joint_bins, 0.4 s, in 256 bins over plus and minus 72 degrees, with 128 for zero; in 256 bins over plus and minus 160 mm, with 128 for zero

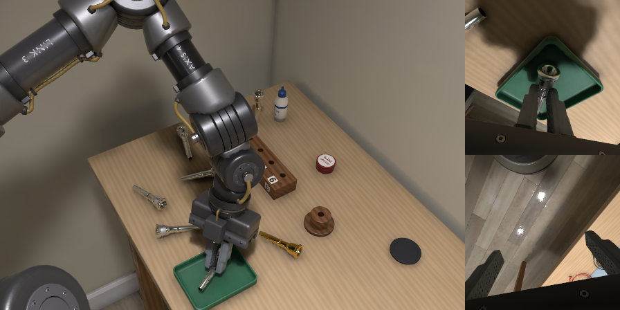R joints 126 -2 -105 96 -70 34 -170, 457 20 998, 0 0 -100, 0 100 0, 110. L joints -54 132 22 108 -34 27 38, 455 376 814, -9 -33 -94, 96 -27 0, 12. Torso joints 621. Camera 601 -112 1623, -16 67 -72, 97 24 1

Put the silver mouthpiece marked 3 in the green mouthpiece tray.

128 128 128 128 128 128 128 255 128 132 127 133 125 116 132 0 128
